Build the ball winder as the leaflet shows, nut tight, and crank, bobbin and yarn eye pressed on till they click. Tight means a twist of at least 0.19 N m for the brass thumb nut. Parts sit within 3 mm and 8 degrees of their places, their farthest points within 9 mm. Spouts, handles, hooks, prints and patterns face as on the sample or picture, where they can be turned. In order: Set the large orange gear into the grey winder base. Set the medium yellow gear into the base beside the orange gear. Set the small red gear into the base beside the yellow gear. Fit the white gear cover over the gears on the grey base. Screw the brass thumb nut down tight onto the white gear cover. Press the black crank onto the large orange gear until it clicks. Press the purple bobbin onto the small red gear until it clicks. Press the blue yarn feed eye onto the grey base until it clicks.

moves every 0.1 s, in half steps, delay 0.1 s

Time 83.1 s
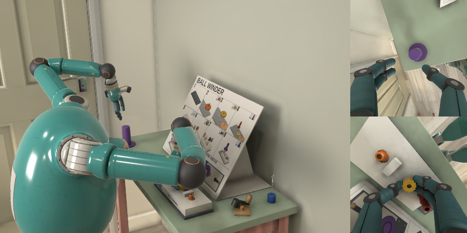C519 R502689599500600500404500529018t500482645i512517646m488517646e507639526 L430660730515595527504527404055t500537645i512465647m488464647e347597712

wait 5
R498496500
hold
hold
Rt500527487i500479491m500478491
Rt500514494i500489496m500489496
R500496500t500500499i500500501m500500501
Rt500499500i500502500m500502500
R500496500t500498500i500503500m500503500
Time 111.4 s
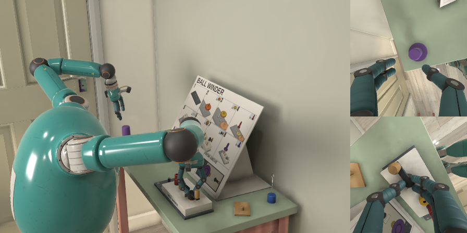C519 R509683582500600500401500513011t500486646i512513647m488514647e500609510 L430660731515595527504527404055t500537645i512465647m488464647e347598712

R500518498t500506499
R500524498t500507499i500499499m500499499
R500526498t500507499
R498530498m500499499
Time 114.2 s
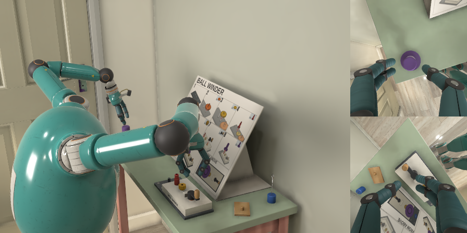C519 R513662575509600501405508530038t500472646i512527647m488527647e491600499 L434670731531595504502504400055t500537645i512465647m488464647e344600711

R516488437504532485500 L500510500
R518492437506532485500 L500504500498500498500
R518494435506532485500
R516498437508530487500
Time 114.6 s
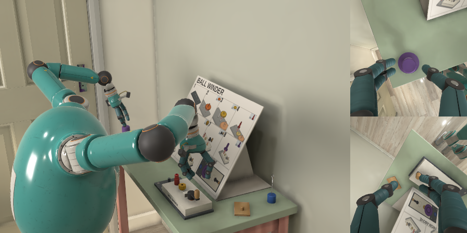C519 R516660563519598502415516550044t500469646i512530647m488530647e484600490 L434672731534594501502500400055t500537645i512465647m488464647e344601711

R515502444508528487500
R514504450507524489500
R509506462505518491500
R505508475503512496500
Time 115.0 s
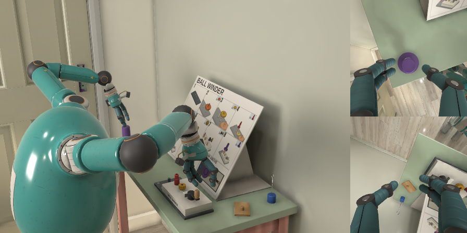C519 R520660549530595503430520569044t500469646i512530647m488530647e472602479 L434672731534594501502500400055t500537645i512465647m488464647e344601711

R504506487502506498500
hold
hold
hold
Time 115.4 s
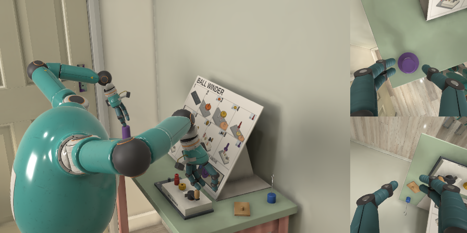C519 R520661547531595503433520572044t500469646i512530647m488530647e471602478 L435672731534594501502500400055t500537645i512465647m488464647e344601711

L502530498
L503558496
L501564496
L500556498
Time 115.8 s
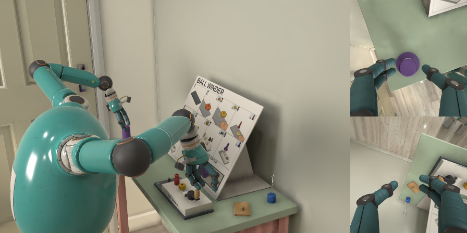C519 R520661547531595503433520572044t500469646i512530647m488530647e471602478 L435681731534594500502500400055t500537645i512465647m488464647e347600713

L500552500e516506516
L500550500t500496500i500504500m500504500
L500536502t500495500i500505500m500505500
R500500500 L500522500i500505500m500505500
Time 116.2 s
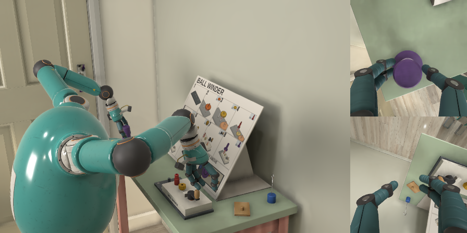C519 R520661547531595503433520572044t500469646i512530647m488530647e471602478 L435691730534594500502500400052t500535645i512466647m488466647e349601715

L500510500t500495500i500505500m500505500
L500504500t500495500i500505500m500505500
Li500505500m500506500
L500502500t500495500i500505500m500506500
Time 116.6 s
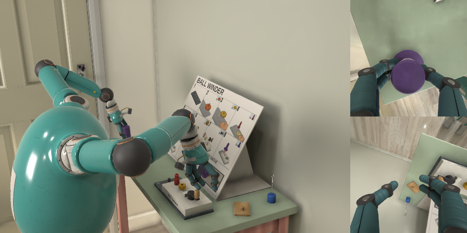C519 R520661547531595503433520572044t500469646i512530647m488530647e471602478 L435693731534594500502500400039t500529645i512473647m488473647e351601716

Lt500495500i500505500m500502500
Lt500501500i500505500m500500499
Lt500489497i500509498m500511497
Lt500477492i500517494m500520494
L500498500t500476491i500517494
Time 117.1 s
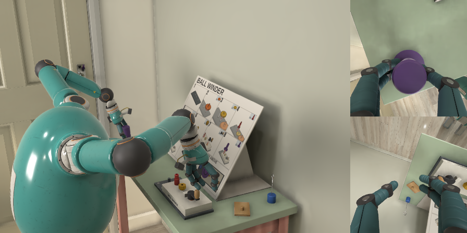C519 R520661547531595503433520572044t500469646i512530647m488530647e471602478 L435693731534594500502500400035t500528645i512476647m488475646e351601717

L500486500t500476491i500517494m500519494
L500470498
L503450492500504502500
L508434483500510502500
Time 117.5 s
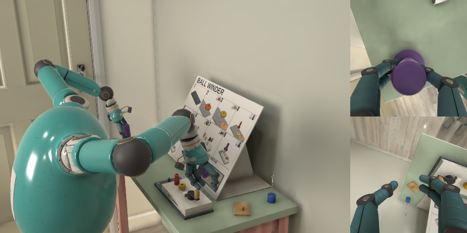C519 R520661547531595503433520572044t500469646i512530647m488530647e471602478 L435688730534594500502500400033t500526645i512477646m488475646e349600715

L519426463500514502500e487506494
L531426442500516502500
L539436426500516502500t500473489i500520493m500521493
L544446418500516500500t500471488i500522492m500524492
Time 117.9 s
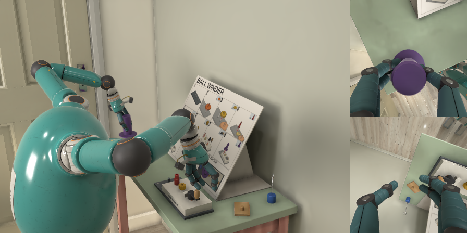C519 R520661547531595503433520572044t500469646i512530647m488530647e471602478 L439675723533594498493501400033t500526645i512477646m488475646e347601714

L545456411500516500500t500468485i500525490m500526490
L547464409498516502500
L548470407498516502500
L548474407500516500500
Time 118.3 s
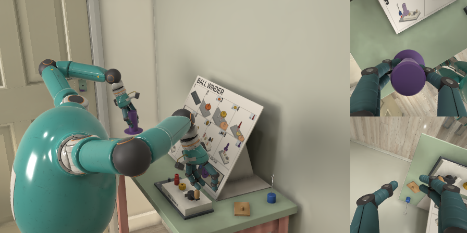C519 R520661547531595503433520572044t500469646i512530647m488530647e471602478 L448665704531595495481501402033t500526645i512477646m488475646e356601720

L548478405500518500500
L550482405498518500500t500471487i500523491m500525491
L550488405498516500500t500477491i500518493m500520494
L550490405498516500500t500478492i500518494m500519494e635506517
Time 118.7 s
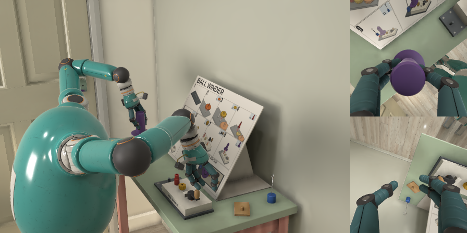C519 R520661547531595503433520572044t500469646i512530647m488530647e471602478 L460659681530595490467501406033t500526645i512477646m488475646e385604731

L550492403498516500500e637498500
L550494403500516498500e635496486
L548502403500518500500e636502476
L548498403500518498500e628502463
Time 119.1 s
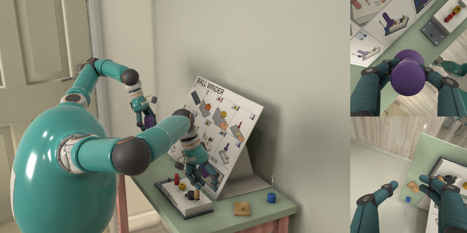C519 R520661547531595503433520572044t500469646i512530647m488530647e471602478 L469658663528595487458501409033t500526645i512476646m488475646e408604730

L550504403498516498500e621504454
L550508403498516498500e612504445
L548516405498516500500t500476491i500519493m500521494e605508438
L548518405500516498500e596510433
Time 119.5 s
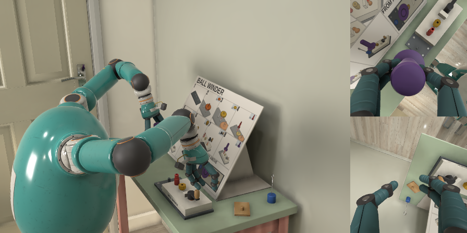C519 R520661547531595503433520572044t500469646i512530647m488530647e471602478 L481659639527595483445500416033t500526645i512476646m488475646e440604717

L546522407500518498500m500520494e586514430
L545526409498516498500t500474490i500521493m500522493e576518430
L540532420498514498500t500471488i500523491m500524491e562522435
L534534433499512496500t500469486i500525490m500527490
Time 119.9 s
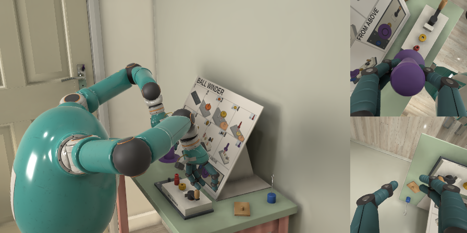C519 R520661547531595503433520572044t500469646i512530647m488530647e471602478 L490664622525595480437500423033t500526645i512476646m488475647e454607705

L526528450499510496500
L518522467498508498500
L508514485t500471488i500523491m500525491
Lt500477491i500519493m500520493
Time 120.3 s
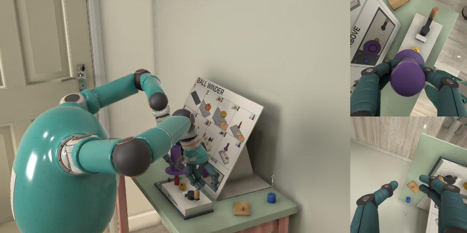C519 R520661547531595503433520572044t500469646i512530647m488530647e471602478 L496670610525594477430501428033t500526645i512477646m488475647e463612695

Lt500478492i500518494m500519494
hold
hold
L500502500502500502500
L498504500504500501500
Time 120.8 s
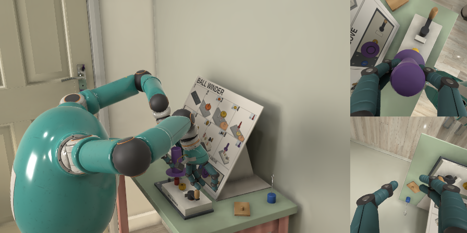C519 R520661547531595503433520572044t500469646i512530647m488530647e471602478 L496671610525594477430501428033t500526645i512476646m488475647e463612696

L498504500504500501500
L498506500504500501500
L500508500
L500510500
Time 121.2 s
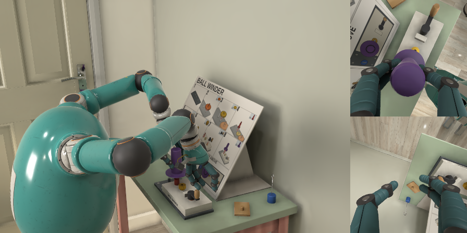C519 R520661547531595503433520572044t500469646i512530647m488530647e471602478 L496672610524595480430502428033t500526645i512476646m488475647e463612694

L500512500
L500512500
L500510502
L500510502
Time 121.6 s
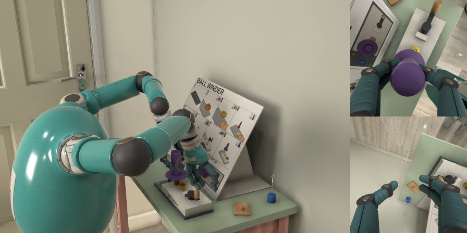C519 R520661547531595503433520572044t500469646i512530647m488530647e471602478 L496674610523595480430502428033t500526645i512476646m488475647e464613694

L500512500
L500512500
L500510500
L500510500
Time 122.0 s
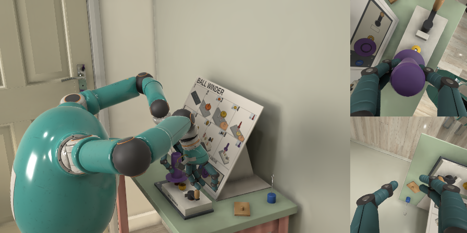C519 R520661547531595503433520572044t500469646i512530647m488530647e471602478 L496677610523595480430502428033t500526645i512476646m488475647e464615694

L500514500t500476491i500519493m500521493
L500518500t500473489i500522492m500523492
L500522502t500470487i500524491m500525491
L500526502t500469486i500525490m500526490
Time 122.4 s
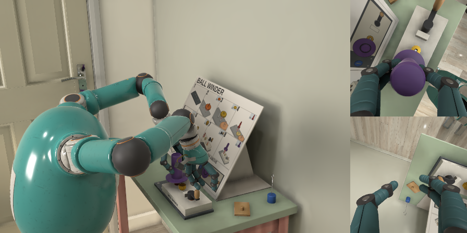C519 R520661547531595503433520572044t500469646i512530647m488530647e471602478 L496677610524595480430502428033t500526645i512477646m488475646e464615694

L500530502
L500530502t500469486
L500526502
L500522502
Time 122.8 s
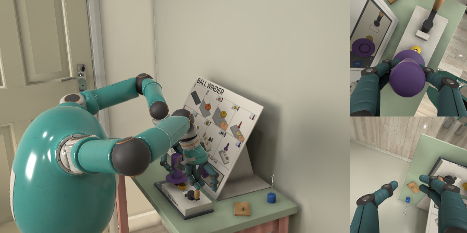C519 R520661547531595503433520572044t500469646i512530647m488530647e471602478 L496678609525595479430502428032t500525644i512477646m488475646e464615694

L500516502
L500512502
L500508502
L500506502
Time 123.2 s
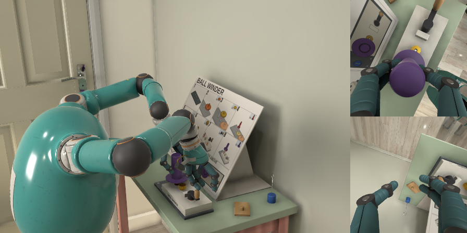C519 R520661547531595503433520572044t500469646i512530647m488530647e471602478 L496677609524595480430502428032t500525644i512477646m488475646e464615694

hold
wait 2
R522496513504502499500 Lt500473490i500521493m500523493
R546492528506502497500 L500506502t500488497i500509498m500510498
R568496544506502497500 Lt500501500i500499500m500499500
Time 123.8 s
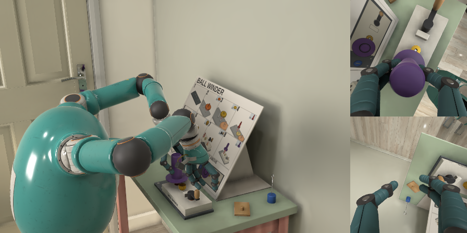C519 R522660548532595504434519572044t500469646i512530647m488530647e472602479 L496677609524595480430502428033t500525644i512476646m488475646e464615694

R582500554506502497500e559496551 L500506502t500502500i500498500m500498500
R590506559506502497500 Lt500502500i500497500m500497500
R590506557503502496500 L500500500t500503500i500497500m500496500
R588512557 L500482500t500507500i500492500m500493500
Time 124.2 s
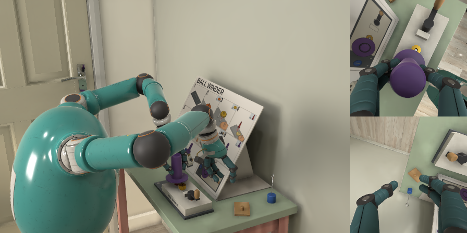C519 R541660560533594507435517574044t500469646i512530647m488530647e487603493 L496678610524595480430502428039t500529644i512473646m488472646e464615694

R588512557502502498500 L500460500t500508501
R586514557502504500500 L500438500t500504501
R586516557504504501500 L498424502t500496501i500505500m500504500e488452500
R586516557508502503500 L494422519500496502500t500489500i500506500m500510500
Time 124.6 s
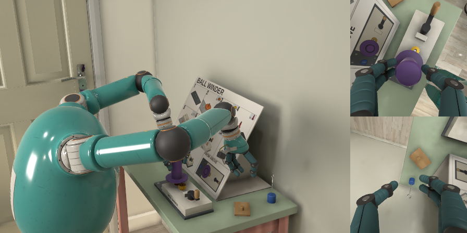C519 R558662571534594508436517575044t500469646i512530647m488530647e497606505 L496670610524595480430502428052t500536645i512467646m488467646e463611694

R586518555511500507500 L491430539502490502500t500497500i500502500m500502500
R577518550513500508500 L485456569504484501500t500487497i500510498m500510498
R566516544515500506500 L480482591506480503500t500496500i500505500m500504500
R551512534515500504500 L477498604506478503500
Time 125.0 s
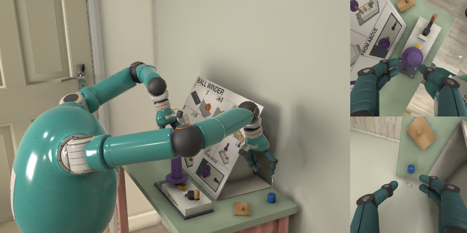C519 R578666584529595515436507577044t500469646i512530647m488530647e507613527 L493655621524596485437504422032t500524644i512475646m488475646e454602703

R535510522511500505500 L477502604506476501500t500491498i500507499m500507499
R517506510 L475504602506476501500t500500501i500499500m500499500e429494562
R506502503502500500500 L475504604506476501500t500502501i500499501m500499501
L477504604506476501500i500497501
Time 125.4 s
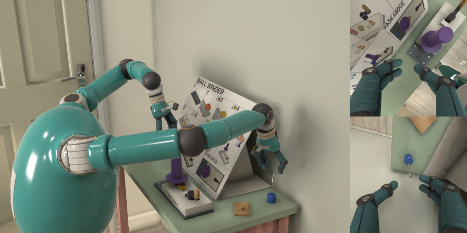C519 R584667589526594521436500577044t500469646i512530647m488530647e508616533 L489656641525596492450506414023t500519644i512479646m488480645e443602714

L477508604508478499500
L477508604508478499500
R500500500 L477508604506476499500t500501500
L477510604506476497500e413504531
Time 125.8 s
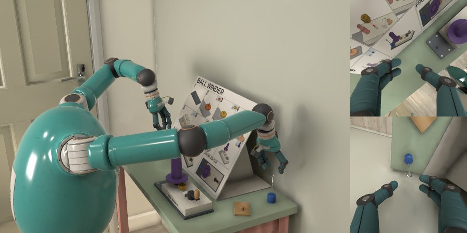C519 R584667589526594522436500577044t500469646i512530647m488530647e508616533 L484657664527596501465511407030t500524646i512477647m488477647e426603725

L477512602506478497500e414500523
L480512591506480497500
L482514579506482497500
R500502500 L488512560504486498500
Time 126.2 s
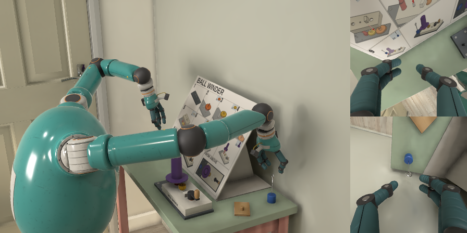C519 R584667589527594522436500577044t500469646i512530647m488530647e508616533 L479659685528596509482515403031t500525646i512477647m488477647e407604731

L491510541504490499500
L495506521
L499502506
hold
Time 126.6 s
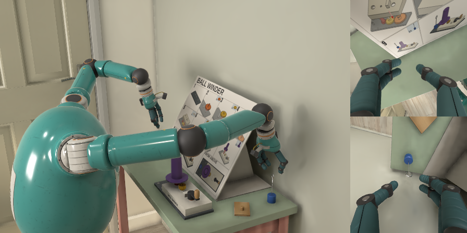C519 R584667589526594522436500577044t500469646i512530647m488530647e508616533 L477661695528595514489517402031t500525646i512477647m488477647e400605732

hold
R502528502
R504560501500502500500
R504584501
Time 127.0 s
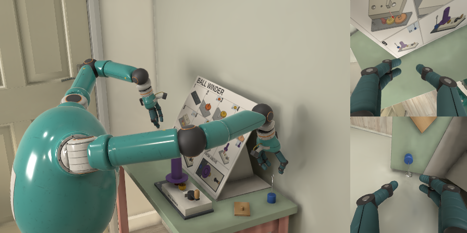C519 R584671589527594521436500577044t500469646i512530647m488530647e508619533 L477661695528595514489517402031t500525646i512477647m488477647e400605732

R502588502
R500592500
R500588498t500505500i500495500m500495500
R500562500m500494500
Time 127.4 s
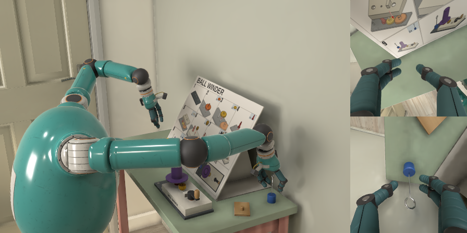C519 R585690589526594521437500578044t500469646i512530647m488530647e509629534 L477661695528595514489517402031t500525646i512477647m488477647e400605732

R500530500t500505500i500495500
R500510500t500505500i500495500m500494500
Rt500505500i500495500m500494500
Rt500505500i500495500m500494500
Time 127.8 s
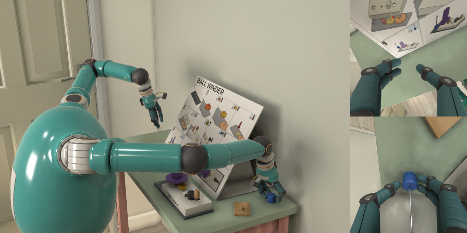C519 R585697589527594521437500578031t500476646i512524647m488523647e509631534 L477661695528595514489517402031t500525646i512477647m488477647e400605732

Rt500505500i500495500m500494500
R500500500t500500499i500499500m500494500
Rm500494500
Rt500514496i500490497m500491497
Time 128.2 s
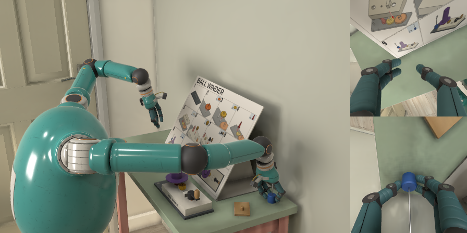C519 R585697589527594521437500578026t500477646i512522647m488517647e509631534 L477661695528595514489517402031t500525646i512477647m488477647e400605732

Rt500526490i500481493m500485493
Rt500526489m500484492
Ri500480493m500483493
R500498500t500523490
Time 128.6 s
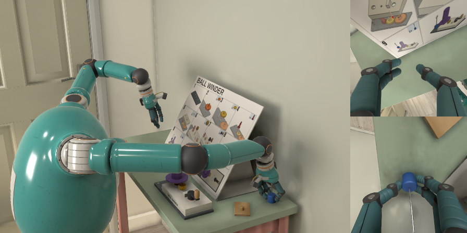C519 R585697589527594521437500578021t500481645i512521647m488516646e509631534 L477661695528595514489517402031t500525646i512477647m488477647e400605732

R500486500m500483493
R500470500i500480492
R500448500
R500430498
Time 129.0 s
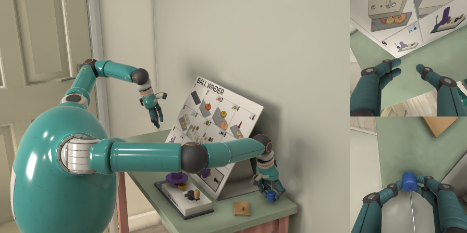C519 R585692589527594521437500578021t500481645i512521647m488516646e509628533 L477661695528595514489517402031t500525646i512477647m488477647e400605732

R500408500
R500396500
R500390500
R498396500500498500500
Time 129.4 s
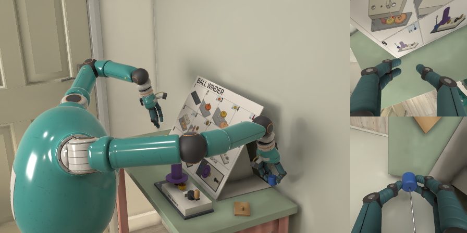C519 R585675589527594521437500578021t500481645i512521647m488516646e508620533 L477661695528595514489517402031t500525646i512477647m488477647e400605732

R492422497496486499500e492456503
R485452490491472495500
R480468488487466494500
R480470488487464492500
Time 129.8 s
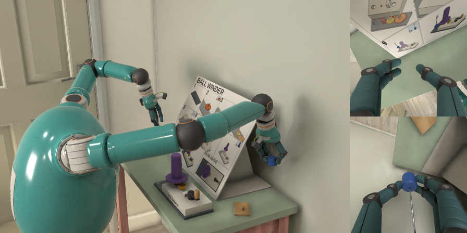C519 R582657587526594521427505568021t500481645i512521647m488516646e507610532 L477661695528595514489517402031t500525646i512477647m488477647e400605732

R479468491487464494500
R479468491487464494500
R477470493487464494500
R475472493487464494500
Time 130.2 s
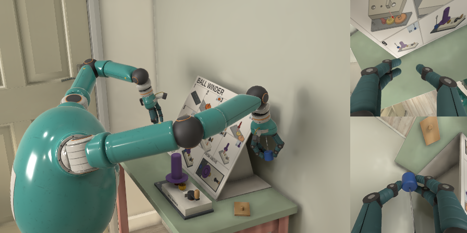C519 R578651585526595519414514549021t500481645i512521647m488516646e505607529 L477661695528595514489517402031t500525646i512477647m488477647e400605732

R475472495487466496500
R475472495487466496500
R473472497489464495500
R471472498489464495500
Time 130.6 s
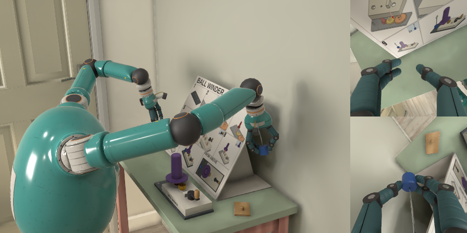C519 R572644584526595516405523519021t500481645i512521647m488516646e503603525 L477661695528595514489517402031t500525646i512477647m488477647e400605732

R470474500487464496500
R470474502487464494500
R470476504487466494500
R468478504487466496500
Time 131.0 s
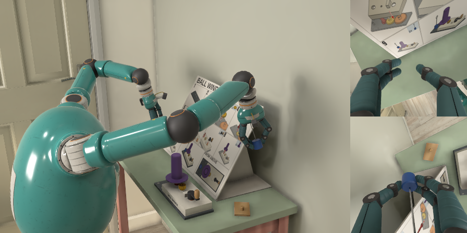C519 R566639584526595514404528491021t500481645i512521647m488516646e502600522 L477661695528595514489517402031t500525646i512477647m488477647e400605732

R469480506488464498500
R467480506488464498500
R467484508487464496500
R465486509487464496500
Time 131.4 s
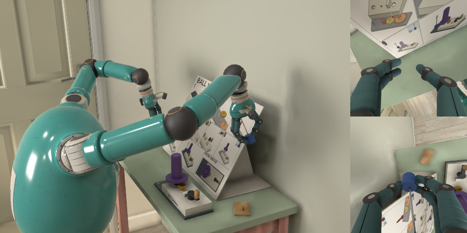C519 R560635585526596512410528467021t500481645i512521647m488516646e501598521 L477661695528595514489517402031t500525646i512477647m488477647e400605732

R465486513488466498500
R466488515488466498500
R466492515488464498500
R466494515488464498500
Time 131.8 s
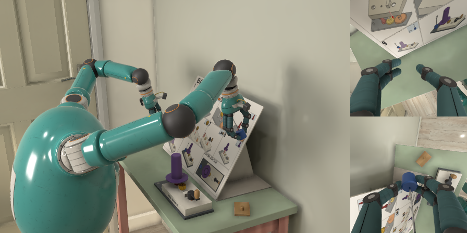C519 R551632588526596509425526439021t500481645i512521647m488516646e499596521 L477661695528595514489517402031t500525646i512477647m488477647e400605732

R466494517488464498500e494486503
R466496519488464498500
R464498519488464498500
R464500519488464498500t500522491i500479492
